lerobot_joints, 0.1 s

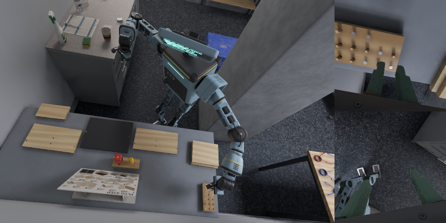R joints 91 92 -66 138 -85 94 -134, 291 -385 1078, 8 0 -100, 1 -100 0, 70. L joints 39 80 -44 55 92 -70 -74, 314 744 862, -1 0 -100, -71 -70 1, 20. Torso joints 494. Base. Camera 760 475 2058, -41 -28 -87, -76 63 15
{"right_j1.pos": 90.6, "right_j2.pos": 92.0, "right_j3.pos": -66.5, "right_j4.pos": 137.9, "right_j5.pos": -85.1, "right_j6.pos": 93.6, "right_j7.pos": -134.5, "right_grip.pos": 64, "left_j1.pos": 38.6, "left_j2.pos": 79.9, "left_j3.pos": -43.6, "left_j4.pos": 55.4, "left_j5.pos": 92.2, "left_j6.pos": -70.4, "left_j7.pos": -74.4, "left_grip.pos": 18, "t1.pos": 493.5, "forward.pos": 0.0, "left.pos": 0.0, "turn_left.pos": 0.0}

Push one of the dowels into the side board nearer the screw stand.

{"right_j1.pos": 90.6, "right_j2.pos": 92.0, "right_j3.pos": -66.5, "right_j4.pos": 137.9, "right_j5.pos": -85.1, "right_j6.pos": 93.6, "right_j7.pos": -134.5, "right_grip.pos": 64, "left_j1.pos": 38.7, "left_j2.pos": 78.2, "left_j3.pos": -43.7, "left_j4.pos": 53.2, "left_j5.pos": 91.1, "left_j6.pos": -69.6, "left_j7.pos": -75.1, "left_grip.pos": 18, "t1.pos": 493.6, "forward.pos": 0.0, "left.pos": 0.0, "turn_left.pos": 0.0}
